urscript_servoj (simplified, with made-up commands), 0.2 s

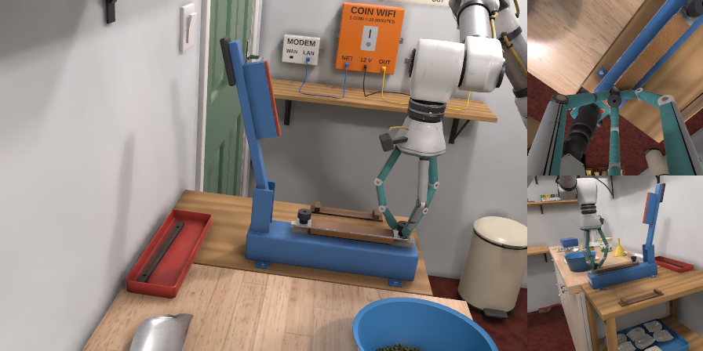R joints 156 5 -100 111 139 -71 164, 413 146 94, 0 0 -100, 33 -95 0, 19, tips 0 -17 199, 14 8 199, -14 7 199. Torso joints 167. Camera 438 1080 545, 23 -89 -39, -96 -28 8
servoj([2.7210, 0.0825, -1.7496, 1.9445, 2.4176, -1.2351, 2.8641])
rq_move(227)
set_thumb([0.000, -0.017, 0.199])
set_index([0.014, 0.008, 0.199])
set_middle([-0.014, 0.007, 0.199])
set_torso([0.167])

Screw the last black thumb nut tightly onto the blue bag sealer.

servoj([2.7283, 0.0792, -1.7543, 1.9416, 2.4263, -1.2314, 2.8935])
rq_move(249)
set_thumb([0.000, -0.010, 0.197])
set_index([0.006, 0.003, 0.196])
set_middle([-0.008, -0.001, 0.197])
